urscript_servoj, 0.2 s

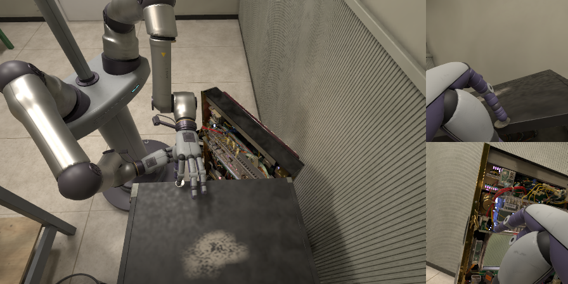R joints 25 88 128 -64 -72 -24, 352 -24 563, 11 70 -71, 68 47 57, 90, tips 27 -35 124, 28 115 137, 6 27 83, -11 24 77. L joints -30 65 107 -23 -54 9, 553 -209 821, 22 -65 -73, -63 48 -61, 97, tips 17 11 136, 23 -51 132, 6 -154 125, -21 -149 118. Camera 761 -417 1420, -26 51 -82, 88 47 1
servoj([0.4373, 1.5433, 2.2421, -1.1170, -1.2543, -0.4227]) # right
rq_move(38) # right
set_thumb([0.027, -0.035, 0.124]) # right
set_index([0.028, 0.115, 0.137]) # right
set_middle([0.006, 0.027, 0.083]) # right
set_ring([-0.011, 0.024, 0.077]) # right
servoj([-0.5158, 1.1388, 1.8606, -0.4077, -0.9414, 0.1602]) # left
rq_move(21) # left
set_thumb([0.017, 0.011, 0.136]) # left
set_index([0.023, -0.051, 0.132]) # left
set_middle([0.006, -0.154, 0.125]) # left
set_ring([-0.021, -0.149, 0.118]) # left

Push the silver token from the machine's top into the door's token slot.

set_thumb([0.027, -0.035, 0.125]) # right
set_middle([0.005, 0.027, 0.083]) # right
set_ring([-0.010, 0.024, 0.077]) # right
servoj([-0.5127, 1.1386, 1.8667, -0.4087, -0.9433, 0.1574]) # left
rq_move(20) # left
set_thumb([0.016, 0.011, 0.136]) # left
set_index([0.022, -0.049, 0.131]) # left
set_middle([0.005, -0.154, 0.125]) # left
